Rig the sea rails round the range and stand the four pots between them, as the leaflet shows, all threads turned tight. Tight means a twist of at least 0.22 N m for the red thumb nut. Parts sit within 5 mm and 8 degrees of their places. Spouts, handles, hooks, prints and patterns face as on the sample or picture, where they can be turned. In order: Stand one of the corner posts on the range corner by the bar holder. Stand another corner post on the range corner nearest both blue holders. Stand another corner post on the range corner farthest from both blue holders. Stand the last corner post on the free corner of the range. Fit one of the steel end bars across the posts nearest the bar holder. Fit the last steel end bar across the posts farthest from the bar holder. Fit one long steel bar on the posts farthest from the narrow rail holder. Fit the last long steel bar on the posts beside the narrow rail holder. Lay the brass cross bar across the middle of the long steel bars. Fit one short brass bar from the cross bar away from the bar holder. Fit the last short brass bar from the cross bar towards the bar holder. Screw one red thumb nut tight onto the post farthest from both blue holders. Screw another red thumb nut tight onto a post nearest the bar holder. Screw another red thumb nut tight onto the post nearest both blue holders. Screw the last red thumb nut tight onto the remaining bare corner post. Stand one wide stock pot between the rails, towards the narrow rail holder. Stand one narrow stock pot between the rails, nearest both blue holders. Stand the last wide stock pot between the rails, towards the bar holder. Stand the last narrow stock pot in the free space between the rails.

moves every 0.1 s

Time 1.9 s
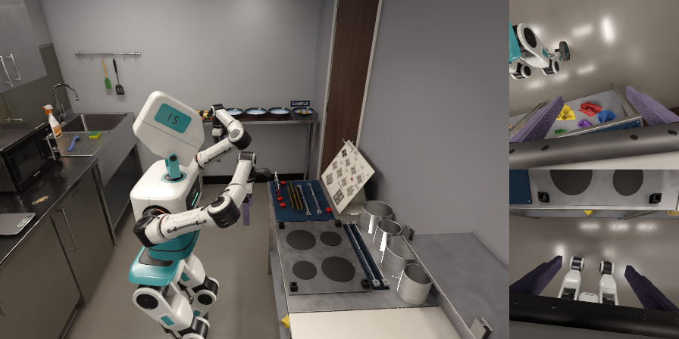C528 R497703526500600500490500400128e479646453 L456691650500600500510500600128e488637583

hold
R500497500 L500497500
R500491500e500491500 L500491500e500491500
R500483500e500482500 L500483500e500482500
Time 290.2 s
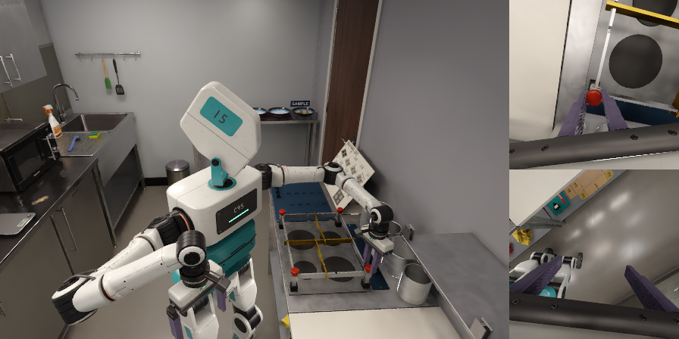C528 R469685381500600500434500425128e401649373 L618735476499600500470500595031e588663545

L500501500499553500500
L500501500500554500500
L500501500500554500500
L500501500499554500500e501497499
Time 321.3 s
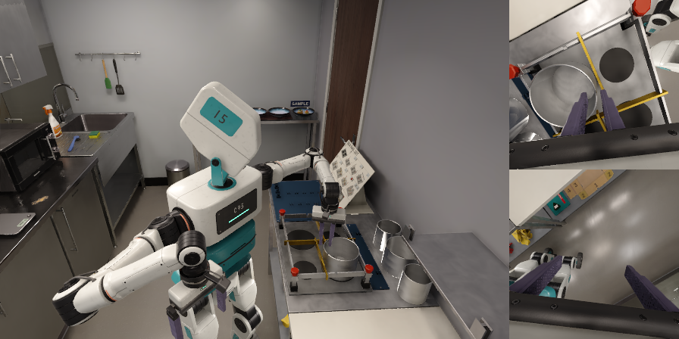C528 R469685381500600500434500425128e401650373 L580725505501600499403501524026e574661580

L528480516500504500500
L537489522500504500500
L542496524500504500500
L544500525501504500500
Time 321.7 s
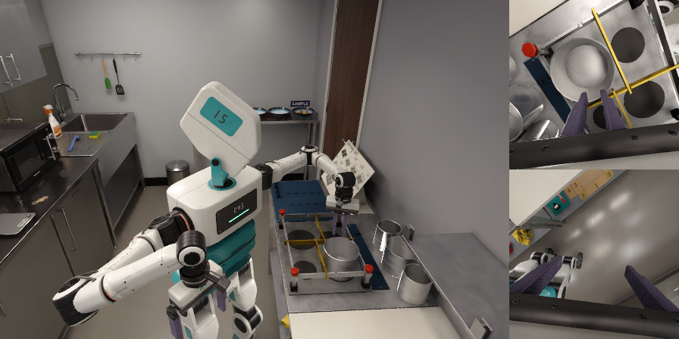C528 R469685381500600500434500425128e401650373 L594720513500600499404501529026e570660585

L544501525501504499500
L544501525500503499500
L544500526500503499500
L544500525501504499500
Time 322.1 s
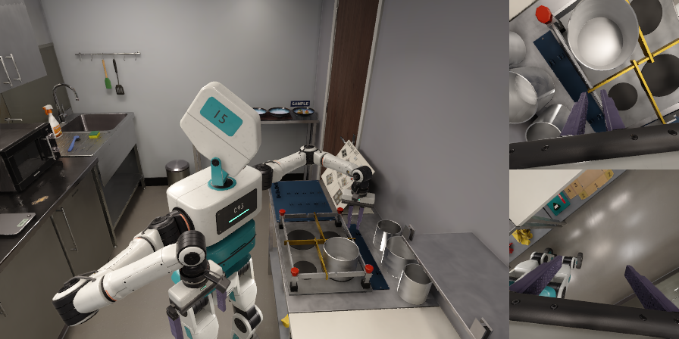C528 R469685381500600500434500425128e401650373 L616721526500600499406501535026e569660586

L544500525501504499500
L544500525501504499500
Re500500501 L544500525500504499500e510497487
L544500525500504499500
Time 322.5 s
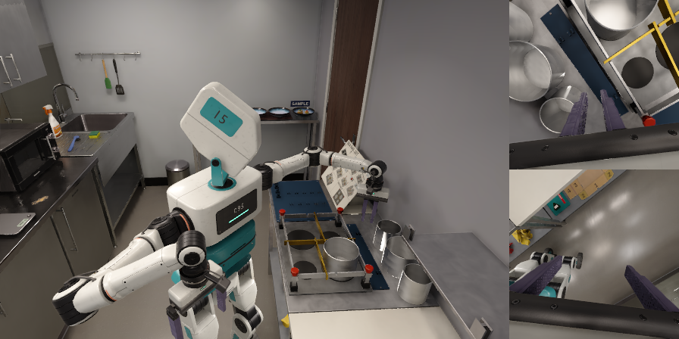C528 R469686381500600500433500425128e401650373 L636721538500600499408500540026e573660582

L544500524501504499500
L537507520501504499500
L529514515501503499500
L517516509501502499500
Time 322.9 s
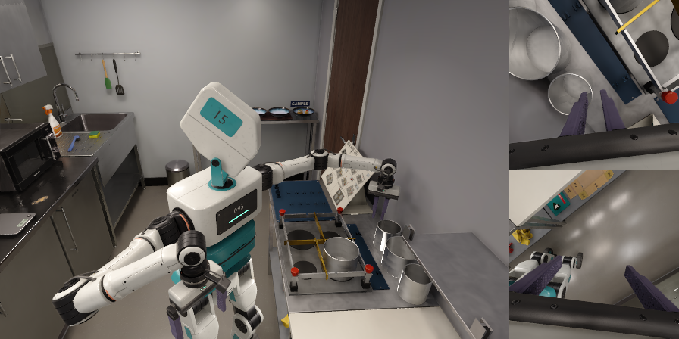C528 R469685381500600500434500425128e401650373 L650725546500600499411500545026e579660573

L507515503501502499500
L502509500
hold
L500500499500500499500
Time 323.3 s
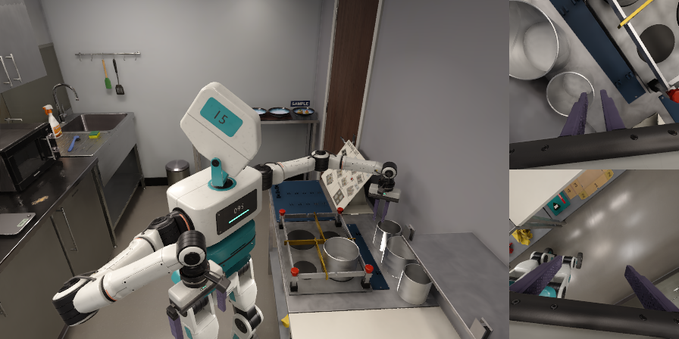C528 R469685381500600500433500425128e401650373 L651728547500600500411500546026e580661571

hold
hold
L501507500
L501515499500500501500
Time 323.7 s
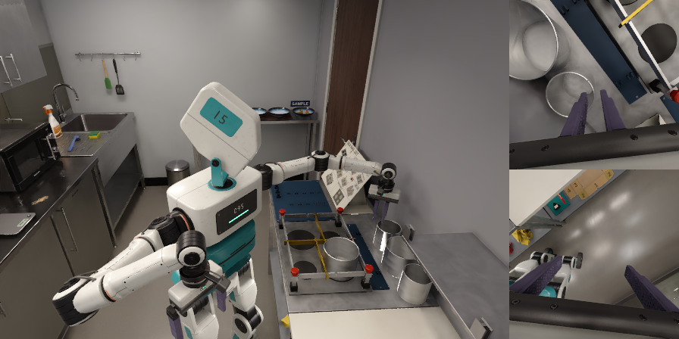C528 R469685381500600500434500425128e401650373 L651730547501600500411501546026e580661572

L500519499
L500520499
L500519500
L500515500
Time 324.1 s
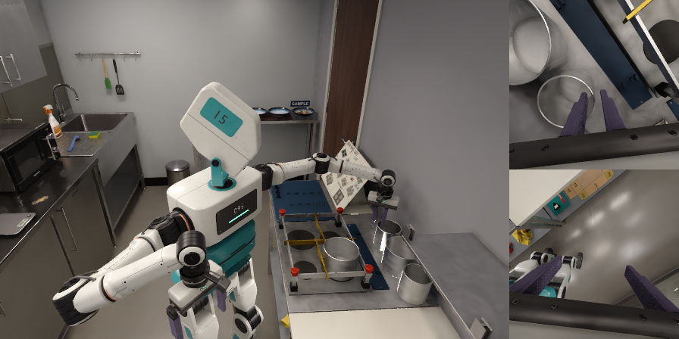C528 R469685381500600500434500425128e401650373 L651738546500600500411500546026e580664570

L500508500
hold
hold
L500500500500500500474
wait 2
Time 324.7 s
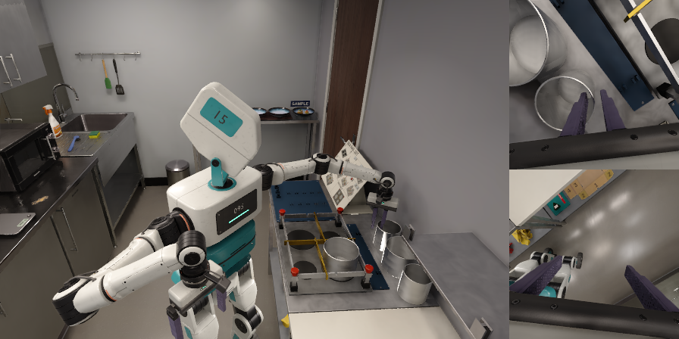C528 R469685381500600500434500425128e401650373 L651740546500600500411500546026e580664570

hold
hold
hold
L499498500
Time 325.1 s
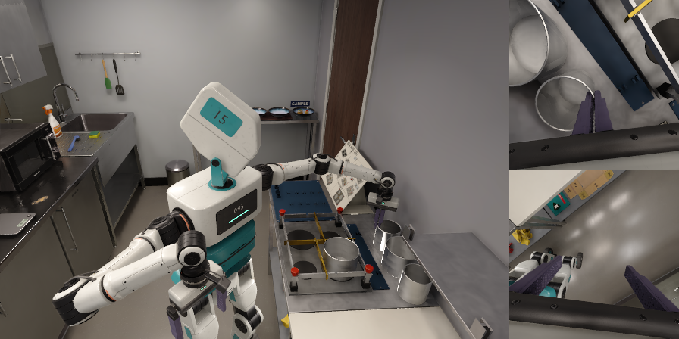C528 R469685381500600500434500425128e401650373 L651740546500600500411500546004e580664570

L497492500
L494484500
L491475499
L490469499
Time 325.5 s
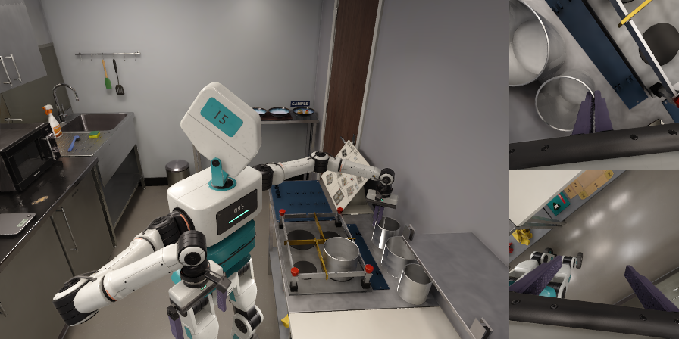C528 R469685381500600500434500425128e401650373 L648734546500600501411499546004e579662573

L489469499
L489470499
L489470500
L488468500
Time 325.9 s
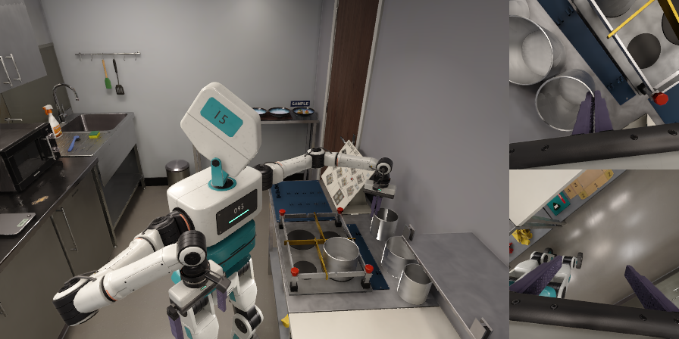C528 R469685381500600500434500425128e401650373 L643721546500600500411499546004e576660578

L486463499
L482460499
L471465503
L460474506
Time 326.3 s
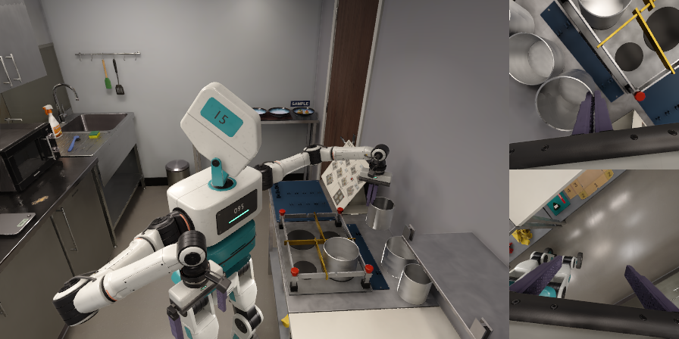C528 R469685381500600500434500425128e401650373 L634705546500600501411500546004e572658583

L452486509
L449496511
L448500512
L447500511
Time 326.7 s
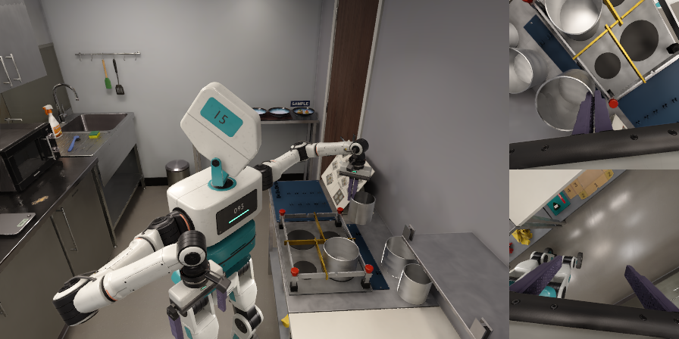C528 R469685381500600500434500425128e401650373 L615701550501600501411500546004e558660596

L447500511
L449502511e460500523
Re499499500 L459509509e460492519
L471516506e464486515
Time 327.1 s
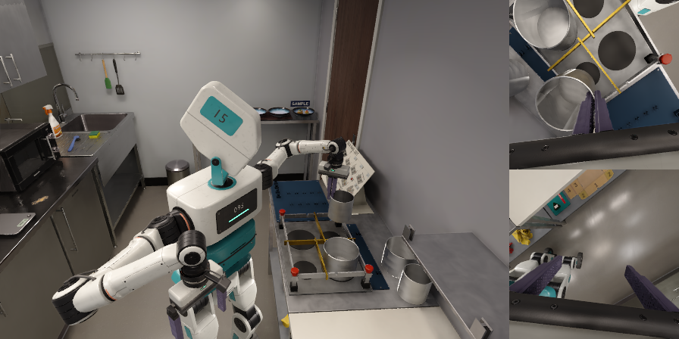C528 R469685381500600500434500425128e401650373 L591703556501600500411500546004e541660606

L484518503e476487509
L494515500
L499508500
L500502500
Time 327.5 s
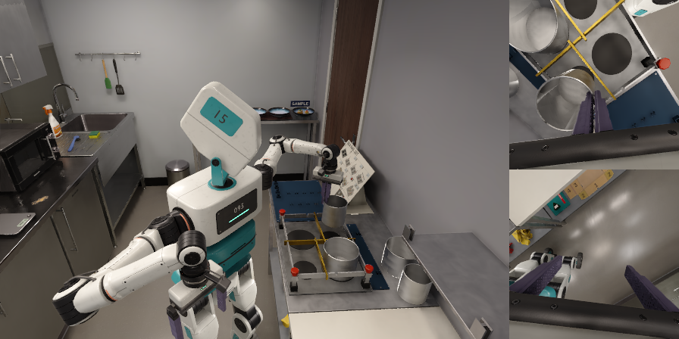C528 R469685381500600500433500425128e401650373 L587710556499600500411499546004e535656608

hold
hold
L501505500499500499500
L501512499
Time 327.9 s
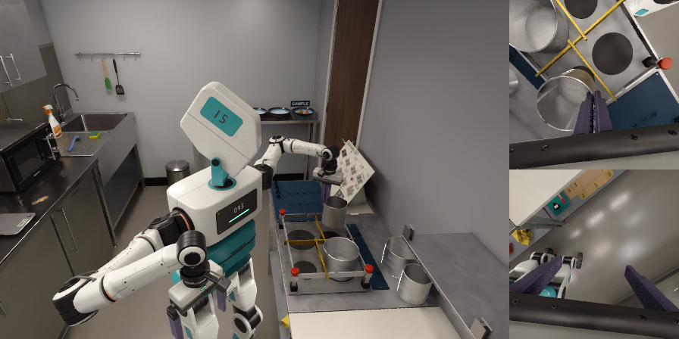C528 R469685381500600500434500425128e401650373 L587712556500600500411500546004e534656608

L500518499499501499500
L500522500
L500526500
L500528500
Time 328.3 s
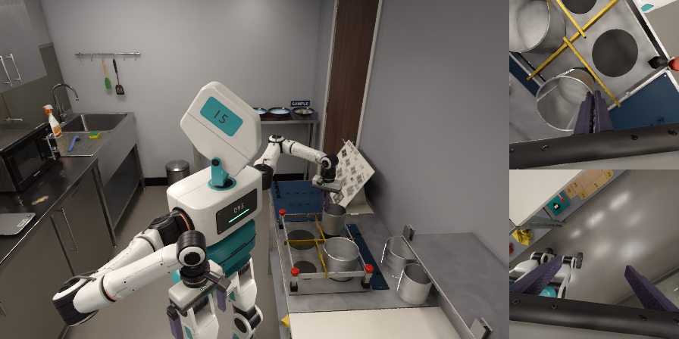C528 R469685381500600500434500425128e401650373 L587723556500600499412500547004e533656609

L500528500
L500525500e500503500
L500518500
L500511499
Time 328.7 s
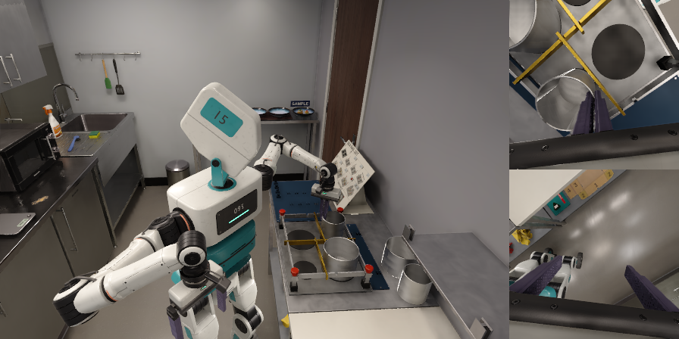C528 R469685381500600500434500425128e401651373 L587734556500600499412500547004e533656609

L499507499
L500506500
L500503500
hold
